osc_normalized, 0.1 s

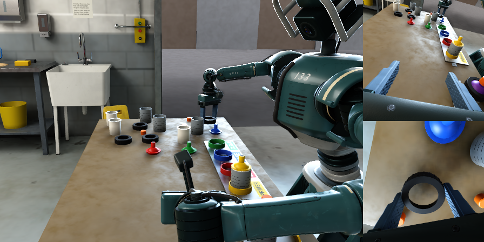R 251 -615 37, 0 1 -100, 80 60 0, 67. L 440 320 156, -5 -94 -33, -100 6 1, 82. Base. Camera 509 903 490, -8 -95 -29, -100 8 1

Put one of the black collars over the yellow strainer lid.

[0.002, 0.015, 0.114, 0.001, -0.003, 0.108, -0.05, -0.066, -0.112, -0.043, 0.000, 0.000, -0.081, -0.48, 0.000, 0.000, 0.000]
